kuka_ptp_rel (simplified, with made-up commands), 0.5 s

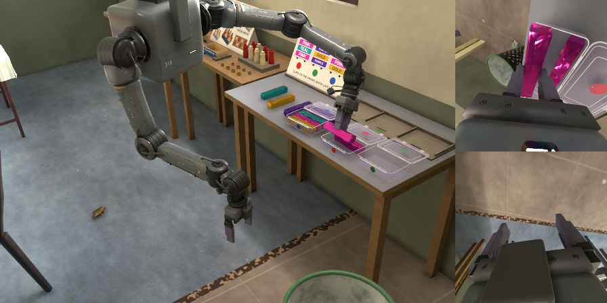R joints 8 -1 -6 79 8 -87 -2, 474 -210 752, 0 0 -100, 0 -100 0, 94. L joints 75 46 -98 51 -64 31 80, 564 380 906, 1 -46 -89, 32 84 -44, 31. Torso joints 498. Base. Camera 1231 -1154 1857, -54 65 -54, 79 60 -6

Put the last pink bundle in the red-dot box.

R: PTP_REL {A1 -0.11, A2 0.00, A3 -0.03, A4 0.09, A5 0.01, A6 -0.01, A7 0.02}
L: PTP_REL {A1 -2.33, A2 -6.05, A3 -2.59, A4 -9.33, A5 1.74, A6 3.80, A7 -2.61}
L: GRIP(27.8)
